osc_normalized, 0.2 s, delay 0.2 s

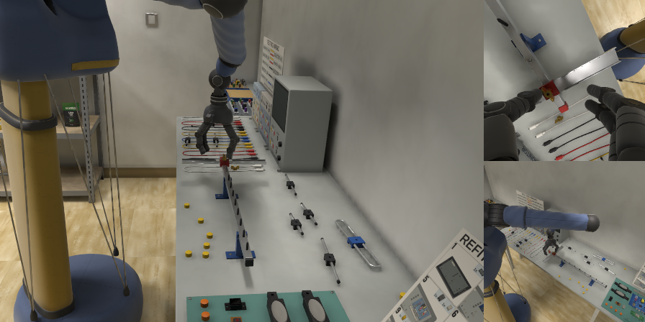R 357 -507 123, 0 0 -100, -37 93 0, 80, tips 0 -52 176, 15 50 178, -15 50 178. Base. Camera -605 -1659 676, 64 68 -37, 74 -67 6

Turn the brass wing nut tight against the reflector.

[-0.032, 0.004, 0.004, 0.000, 0.000, 0.000, -0.05, 0.000, 0.000, 0.000, 0.000, 0.000, 0.000, 0.000, 0.000, 0.000, 0.000, 0.000, 0.000]
